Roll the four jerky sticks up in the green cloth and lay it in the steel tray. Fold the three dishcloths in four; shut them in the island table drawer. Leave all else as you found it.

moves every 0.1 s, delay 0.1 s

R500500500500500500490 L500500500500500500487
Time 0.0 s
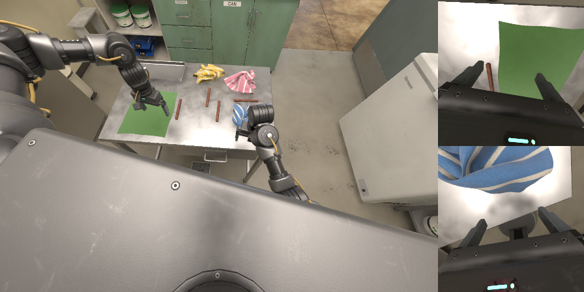C566 R535663327500600500596500472110e556632256 L424650361500600500404500528110e380555329 E516565

R503491500503499500500 L505501504500499500500
R506480501507498499500 L512502509500497500500
R506482501506498499500e502502496 L514502510500497500500
R504492500 L508501506500498500500
hold
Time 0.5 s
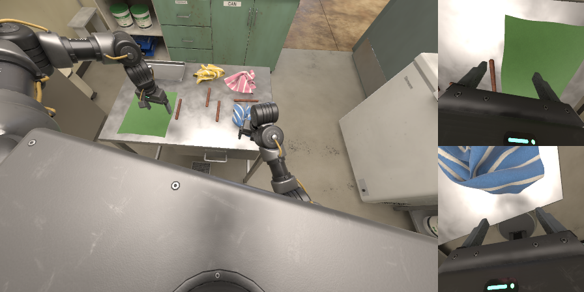C566 R537658327501600506597501474100e557633255 L428650364500600500403500525097e384556332 E516565

L499500500
hold
hold
hold
hold
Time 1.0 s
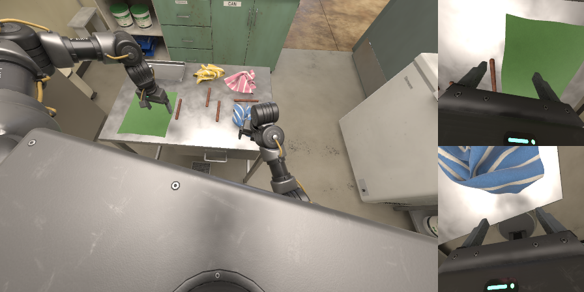C566 R537658327501600506597501474100e557633255 L428650364500600500403500524097e384556332 E516565

R500498500501500500485 L501501501500500500485
R504492501505499499500 L507505507500498500500
R508485502510498499470 L515509514500496500470
R512481503513498498500 L520512518500494500500
R512481503513498498472 L521512519500494500478
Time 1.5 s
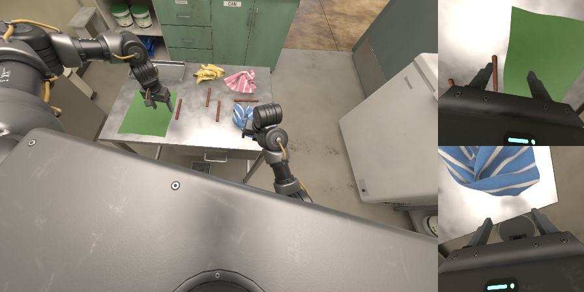C566 R540653328502598518597502476070e562634253 L433654369500600500402500520067e390558336 E516565

R512480503513498498500 L520512519501494500500
R510480502513498498484 L519512519501495500483
R510480502513498498500 L519513519500495500500
R510481502512497499500 L519511518500495500500
R507488502508498499500 L513507511
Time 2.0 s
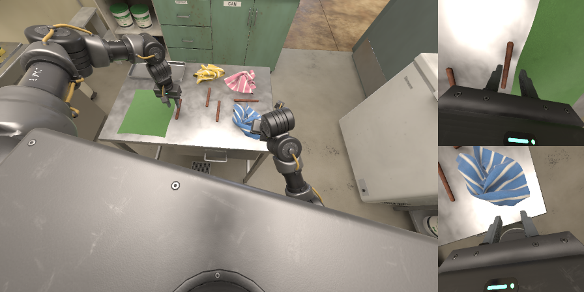C566 R545643329504592540598503481040e571635249 L443660379500600500401500510036e404563342 E516565

hold
R500499500
hold
hold
L500507501500499501497
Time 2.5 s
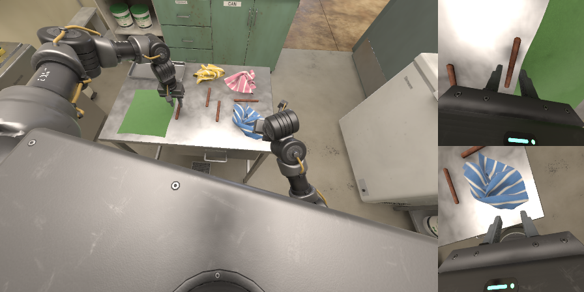C566 R546641329505590542598503482040e573635249 L444661380500600500400500509036e406564342 E516565

L500514501500499501494
L499518501
L498517501e505507500
L499512500
L500504500
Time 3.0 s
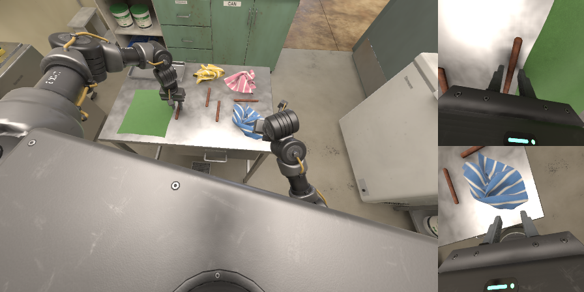C566 R546641329505591542598503482040e573635248 L444668380499600500400499508030e409567342 E516565

hold
hold
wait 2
L500500500
L500501500
L501502500
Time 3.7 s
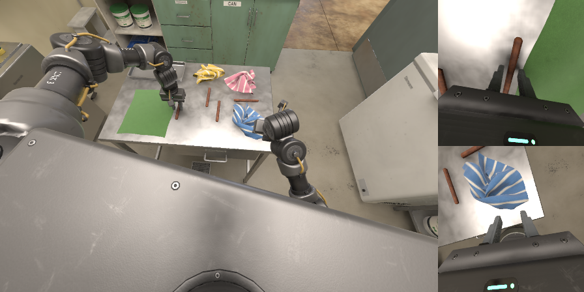C566 R546641329505590542598503482040e572635249 L444668380499600500400499508030e408568342 E516565

L501502500
L500502500
L500503500
L500503500
L500502499
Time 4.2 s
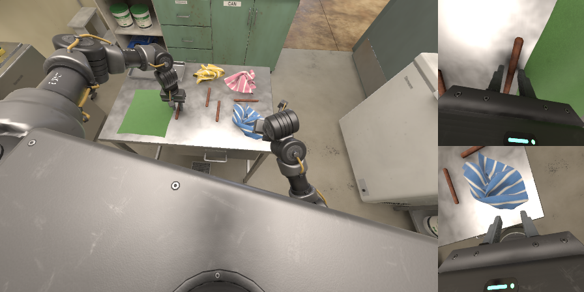C566 R546641329505590542598503482040e572635249 L444669380499600500400499508030e409568342 E516565

L500502499
L500502500
L500502500
L500503500
hold
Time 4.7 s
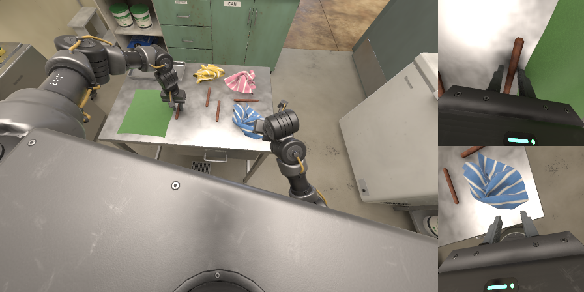C566 R546641329505591542598503482040e572635249 L444671380499600500400499508030e409569342 E516565

L500502500
L500502500
L500503500
L500500500
hold
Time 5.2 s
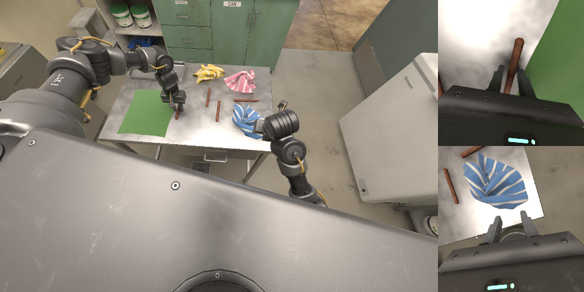C566 R546641329505590542598503482040e572635249 L444671381500600500400500508030e410569342 E516565

hold
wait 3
L500498499
L500497499500499500497
hold
L500499500500500500500
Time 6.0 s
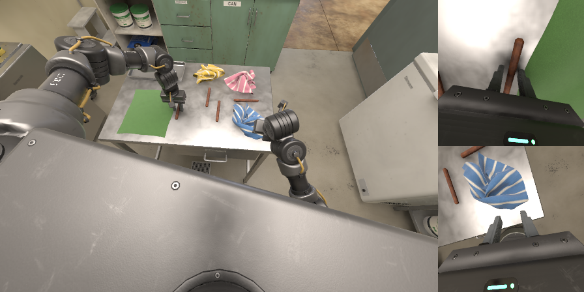C566 R546641329505591542598503482040e572635249 L444670380499600500400499508027e409569342 E516565

L500500500500500500497
L500500500
L500500500500500500497
hold
L500500500500500500497
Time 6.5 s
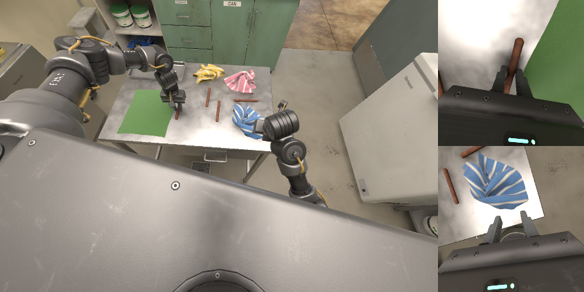C566 R546641329505590542598503482040e572635249 L444670380499600500400499508021e409569342 E516565

hold
L500500499500500500497
hold
L500500500500500500497
hold
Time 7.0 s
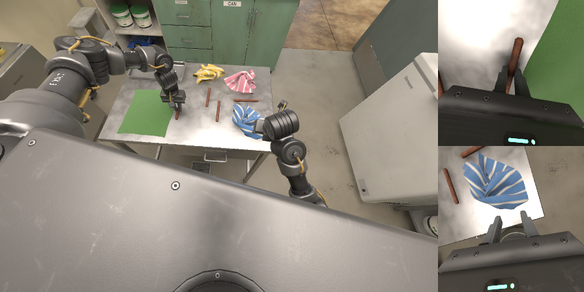C566 R546641329505590542598503482040e572635249 L444670380500600500400500507015e409569342 E516565

hold
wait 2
L497487500500506500500
L494475501500512500500
L492472502500514499500
L492478501500514499500
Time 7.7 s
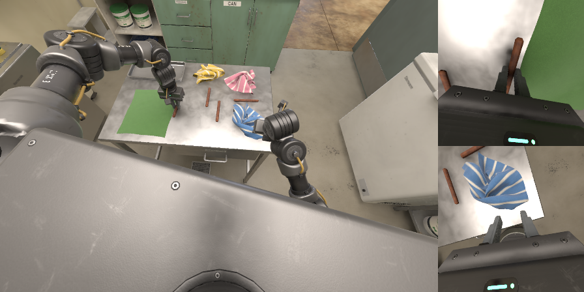C566 R546641329505591542598503482040e572635249 L442663381500600500402500520015e405564342 E516565

L491486502500515500500
L490493502500515500500
L490497503500515500500
L489498503500515500500
L487498503500515500500
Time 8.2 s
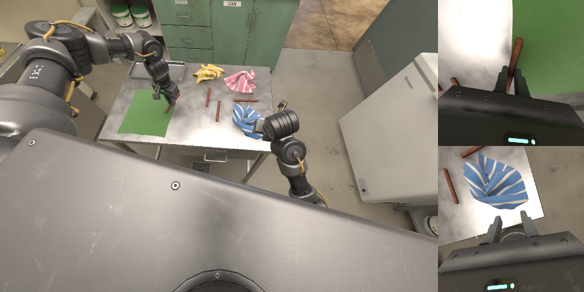C566 R546641329505591542598503482040e572635248 L437659382500600500411500545015e402560341 E516565

L486498503500514500500
L486498503500514500500
L486498503500514500500e496493500
L486498503500515501500
L486498503500515501500
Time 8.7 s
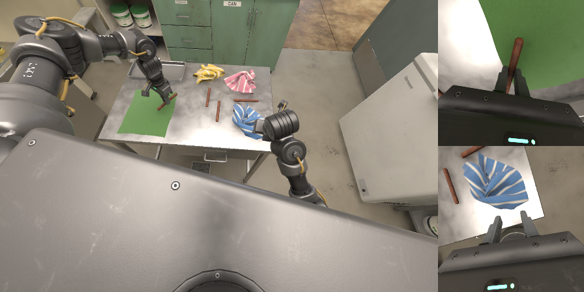C566 R546641329505591542598503482040e572635249 L430658383500600500425500567015e399557341 E516565

L486498504500514500500
L485499504500514500500
L485499503500515500500
L485499503500515500500
L486499503500515500500
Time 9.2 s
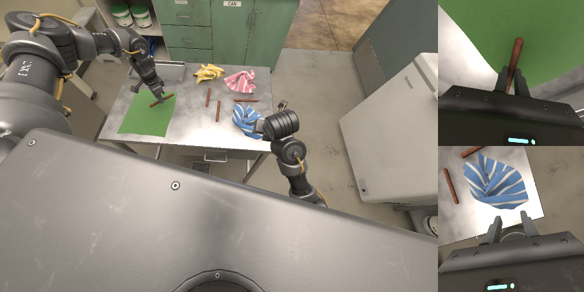C566 R546641329505590542598503482040e572635249 L422657385500600500445500584015e397556340 E516565

L486499504501515500500
L486499503501514500500
L487499503500514500500
L488500502500515500500
L489500503500515500500
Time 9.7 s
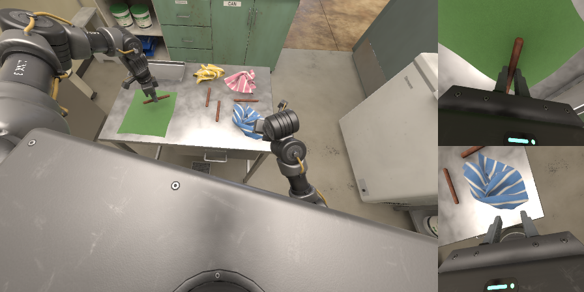C566 R546641329505590542598503482040e572635249 L416657387500600500469500595015e395555339 E516565

L490501502500514500500
L490502503500513500500
L491505503500512500500
L491508502500512500500
L492510502500512501500
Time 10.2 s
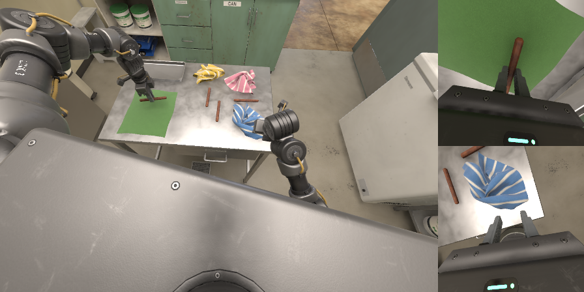C566 R546641329505590542598503482040e572635249 L410659388501600500492500600015e395555339 E516565

L492511502500512500500
L492512502501512500500
L492511501501511500500
L495507501500507500500
L498503500500503500500
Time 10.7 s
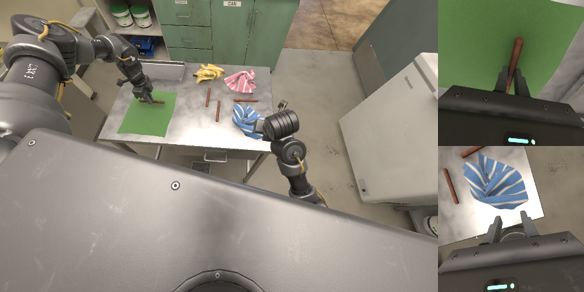C566 R546641329505590542598503482040e572635249 L407665389500600500511500599015e397558339 E516565

hold
hold
hold
L500506500
L501512501
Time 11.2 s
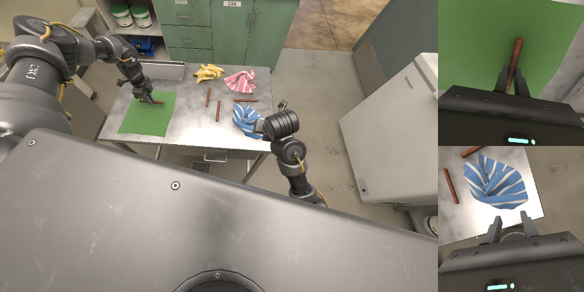C566 R546641329505590542598503482040e572635249 L407665389500600500511499599015e397559339 E516565

L501512501
L501508501500500500509
hold
hold
hold
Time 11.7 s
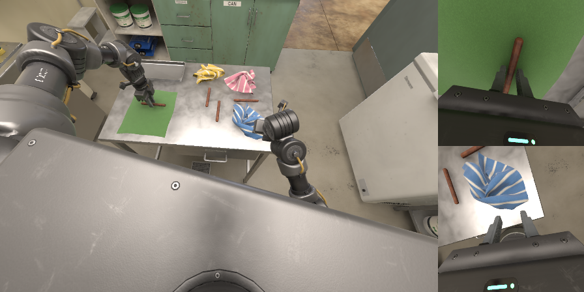C566 R546641329505590542598503482040e572635249 L407669390500600500511500599024e399562340 E516565

L500500500
hold
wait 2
L500489500
L500479500
L500475500
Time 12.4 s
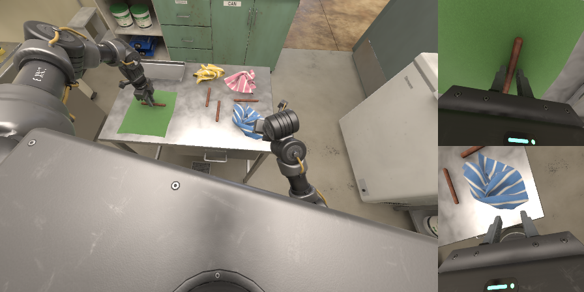C566 R546641329505591542598503482040e572635248 L407665390501600500511500599024e397559339 E516565

L499477499500500500503
L501480499500501500500
L504482498499502500500
L509484495499503500500
L514484493500504500500
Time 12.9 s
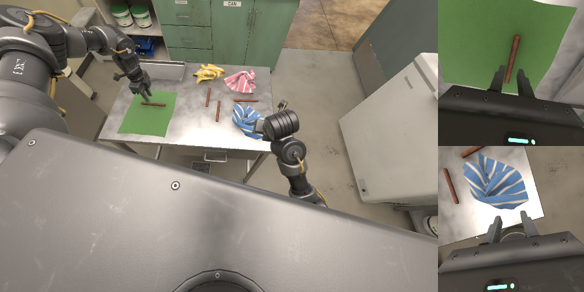C566 R546641329505591542598503482040e572635249 L408655389501600500514500599027e394552339 E516565

L519485491500504501500
L522485489500503500504
L527486487500503500500
L530487485500503500506
L535489483499504500500
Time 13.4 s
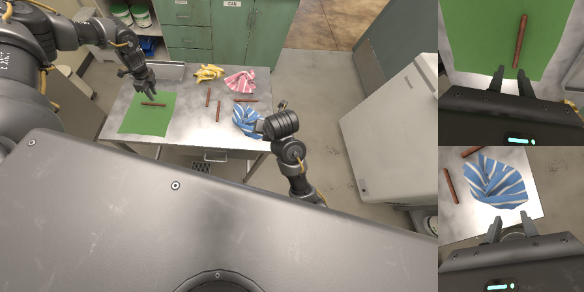C566 R546641329505591542598503482040e572635249 L420648383500600501520499598033e392547338 E516565

L539490481499504500500
L542491479499504500500e512493507
L545492478500503500503e515494508
L548494476500503500500e521495509
L547496477500503500500
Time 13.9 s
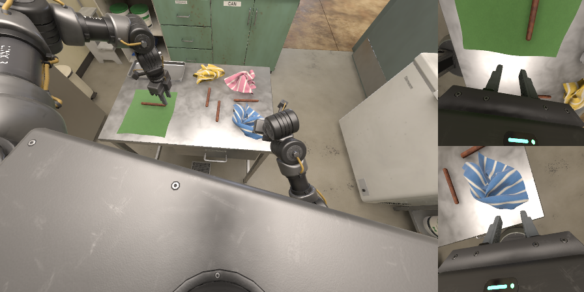C566 R546641329505590542598503482040e572635249 L442644372500600500526500597036e399544341 E516565

L531498484
L513499493
L501500499
hold
hold
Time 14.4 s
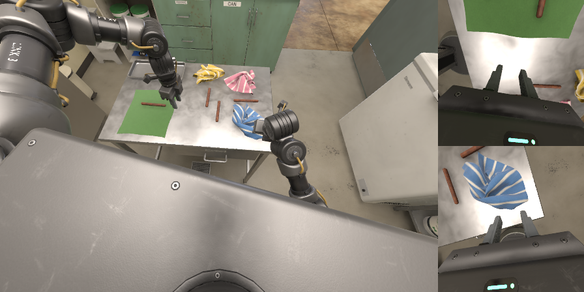C566 R546642329505590542598503482040e573635248 L450644368500600500527500596036e403545343 E516565

hold
hold
L501499500
hold
hold
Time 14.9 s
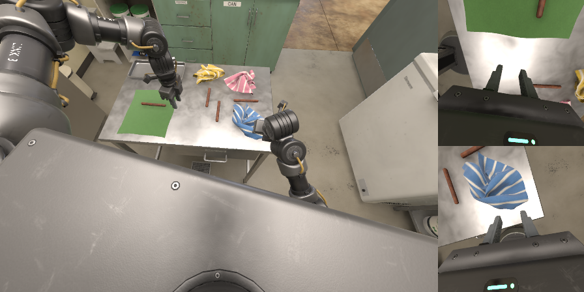C566 R546642329505590542598503482040e572635248 L450644368500600500527500596036e403545343 E516565

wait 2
R500499501
R500497506503500499500
R499492515507499498500
R497486524512498496500e514494515
R494479533516496496500
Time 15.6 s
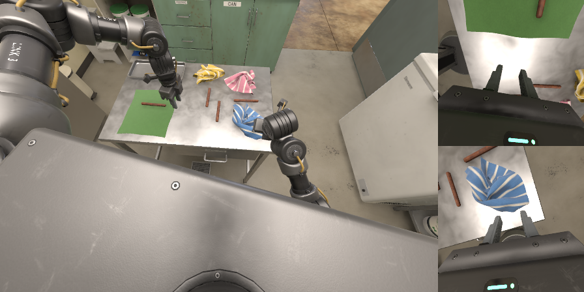C566 R545640333506588548598502483040e576633252 L450644368500600500527500596036e403545343 E516565

R490474539520493496500
R484472542522491497500e531479529
R479473540522487499500e535474531
R475476535520483501500e538469531
R475485526515480502500e542463531
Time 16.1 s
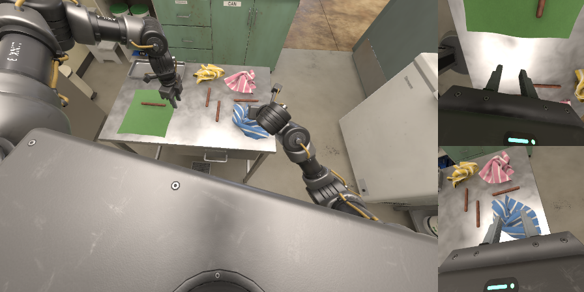C566 R538627353501565576600500498040e592621267 L450643368500600500527500596036e403544343 E516565

R479497517508478502500e543457530
R490512506499479503500e543451527
R507525495490482502500e544447523
R528534485481486501500e544442518
R550537477474493499500e542439513
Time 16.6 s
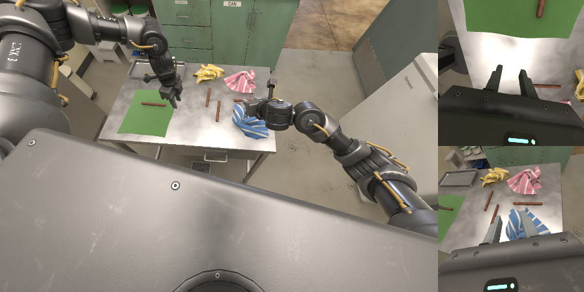C566 R534630358474562574595504530040e614596280 L450643368500600500527500596036e403544343 E516565

R569535470469501497500e538439508
R582528464466509495500e534441503
R590517460466516494500e530443499
R588506457468521493500e525449496 L500500500
R581498457471523493500e521457493
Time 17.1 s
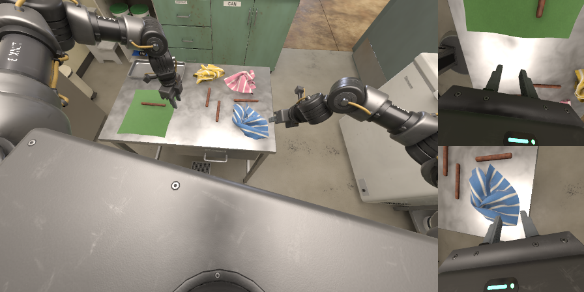C566 R571643341484592535598512514040e631569280 L450643368500600500527500596036e403544343 E516565

R572492459475524494500e517462492
R559489463480522494500e513470492
R543488470485518495500e508478495
R527491479490512496500e505487496
R514495489494506498500e502492499
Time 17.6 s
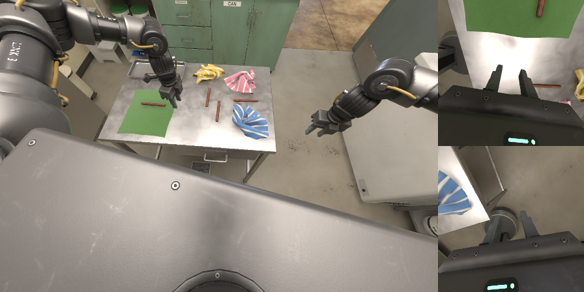C566 R600639323499600503597502476040e637555276 L450643369500600500527500596036e403544343 E516565

Re500498500
hold
R499500500500500500500
hold
hold
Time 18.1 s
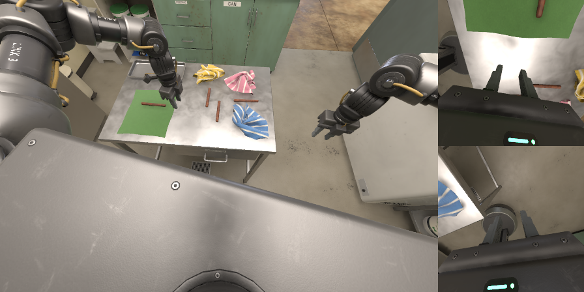C566 R603639322500600500596500472040e638555276 L450644368500600500527500596036e403545343 E516565

B500500503
B500500509
R500500500 B500500517
B500500524
L498500500 B500500531
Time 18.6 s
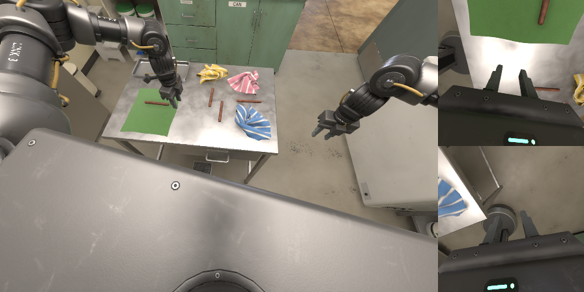C566 R603639322500600500596500472040e637555276 L450644368500600500527500596036e403545343 E516565

R498500501 B500500538
B500500544
L499500499 B500500550
B500500555
B500500559
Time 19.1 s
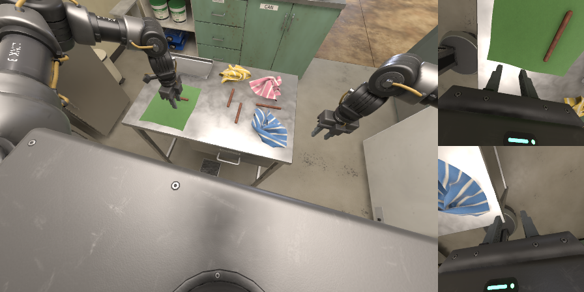C566 R602639322500600500596500472040e637555276 L449644368500600500527500596036e403545343 E516565

B500500565
R499499500 B500500569
L499500500 B500500572
B500500575
B500500579
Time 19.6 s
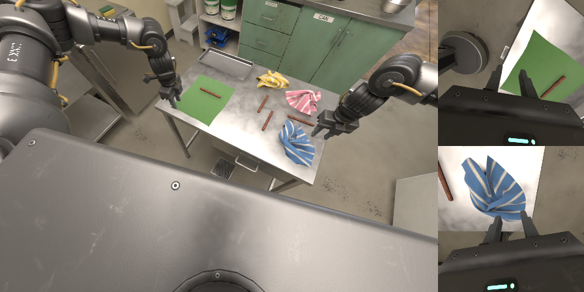C566 R602639322500600500596500472040e637555276 L449644368500600500527500596036e403545343 E516565

B500500580
B500500581
B500500582
B500500583
B500500583
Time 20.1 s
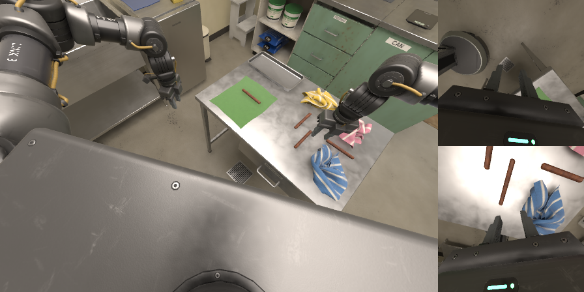C566 R602639322500600500596500472040e637555276 L449644368500600500527500596036e403545343 E516565

B500500581
B500500580
B500500577
B500500574
B500500570
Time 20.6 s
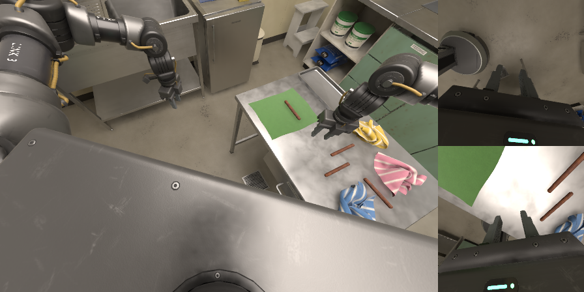C566 R602639322500600500596500472040e638555276 L449644368500600500527500596036e403545343 E516565

B500500568
B500500563
B500500559
B500500552
B500500546
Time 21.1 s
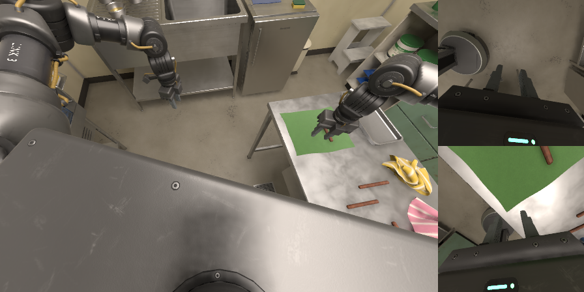C566 R602639322500600500596500472040e638555276 L449644368500600500527500596036e403545343 E516565

R501500499 B500500540
L502499500 B500500534
R501500499 B500500527
B500500520
B500500513
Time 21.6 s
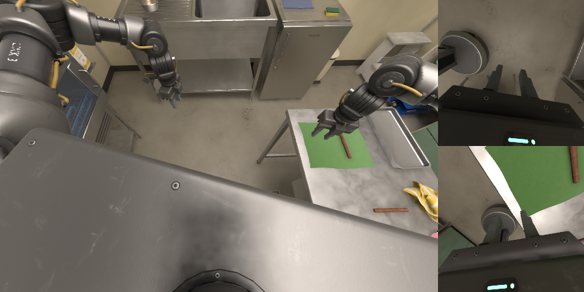C566 R603639322500600500596500472040e638555276 L450644368500600500527500596036e403545343 E516565

R501500499 L502500500 B500500506
B503500502
L501500499 B510500500
B520500499
B529500499
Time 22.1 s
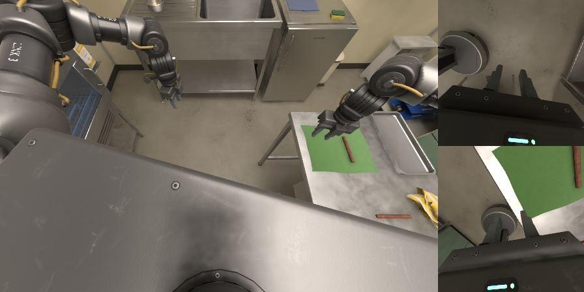C566 R603638322500600500596500472040e638555277 L450643369500600501527499596036e404545345 E516565

B538500499
R501502503 B545500499
B552500499
B558500500
B562500500
